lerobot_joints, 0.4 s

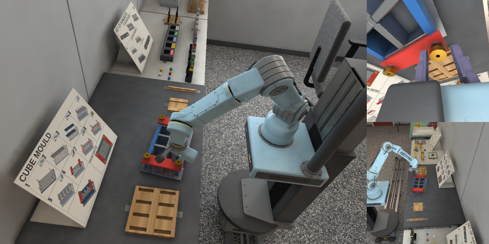R joints -49 42 -30 103 19 48 105, 514 251 98, 2 3 -100, -90 44 -1, 38. Torso joints 515. Base. Camera 511 857 928, -1 -70 -71, -99 -8 10
{"j1.pos": -49.4, "j2.pos": 42.0, "j3.pos": -30.0, "j4.pos": 103.4, "j5.pos": 19.2, "j6.pos": 47.9, "j7.pos": 105.4, "grip.pos": 53, "t1.pos": 515.3, "forward.pos": 0.0, "left.pos": 0.0, "turn_left.pos": 0.0}

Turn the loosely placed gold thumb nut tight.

{"j1.pos": -41.9, "j2.pos": 40.9, "j3.pos": -16.5, "j4.pos": 100.5, "j5.pos": 4.1, "j6.pos": 47.4, "j7.pos": 69.5, "grip.pos": 53, "t1.pos": 515.3, "forward.pos": 0.0, "left.pos": 0.0, "turn_left.pos": 0.0}
